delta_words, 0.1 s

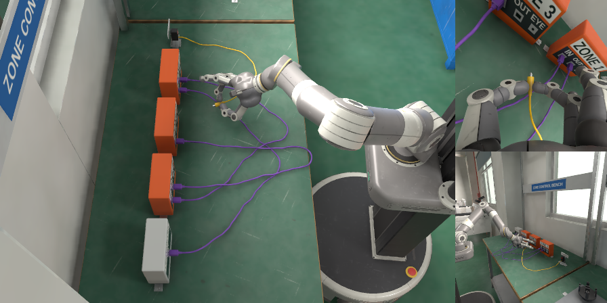R -20 1272 926, -71 70 10, -34 -46 82, 5, tips 0 -16 158, 30 94 176, 0 12 161, -30 95 176. Camera 2192, 0 87 50, 100 -1 0

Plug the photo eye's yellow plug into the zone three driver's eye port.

R left 21 near 17 tipaway 4 cw 8 tipleft 1 close 5t500521485m500467474r500501500
